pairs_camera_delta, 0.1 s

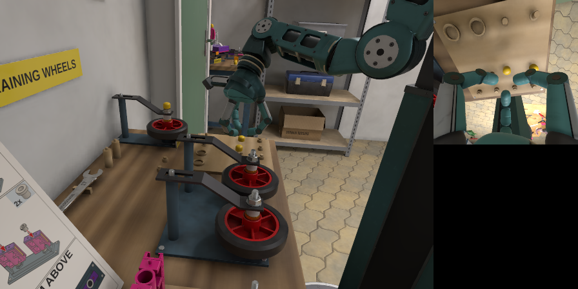R 61 -27 712, -4 90 43, 71 -27 65, 30, tips 0 -23 136, 20 11 136, -20 12 137. Base. Camera 329, 4 -90 -43

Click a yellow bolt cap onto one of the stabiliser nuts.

position x=-1 y=+15 z=+12 rotation rx=+0.4 ry=+0.0 rz=+0.0 grip=-1 thumb thumb_x=+0 thumb_y=+0 thumb_z=+0 index index_x=+0 index_y=+0 index_z=+0 middle middle_x=+0 middle_y=+0 middle_z=+0 | base forward=+0 left=+0 turn_left=+0.0
